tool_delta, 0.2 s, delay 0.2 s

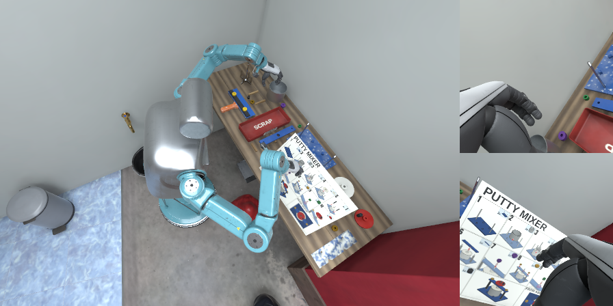R 295 832 343, 0 100 0, 99 0 16, 96, tips 15 -12 123, 21 106 124, 4 106 125. L 284 823 860, 13 99 2, -98 14 -15, 53, tips 15 -13 124, 21 -80 126, 4 -81 125. Base. Camera 1107, 7 88 46, 100 -8 0

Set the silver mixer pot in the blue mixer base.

R500500500 L428470571512500500485t500494500i500507500m500506500 B500500500
